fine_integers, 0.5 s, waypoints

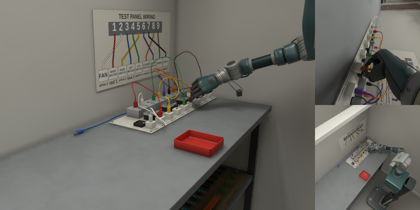R 582 -349 51, 78 0 -63, 6 100 7, 3, tips 15 34 123, 18 59 125, 7 45 63, -10 43 56, -22 42 51. Base. Camera 13 854 399, 51 -81 -28, -85 -53 1
58167,-34882,5115,1119,22498,493,267,1464,3412,12331,1808,5895,12544,687,4464,6276,-979,4302,5602,-2193,4169,5058,0,0,0

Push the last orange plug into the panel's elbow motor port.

58268,-35024,5454,1110,22574,456,655,1488,3075,12367,1826,6151,12551,686,4466,6267,-999,4242,5583,-2159,4170,5050,-1,-1,0
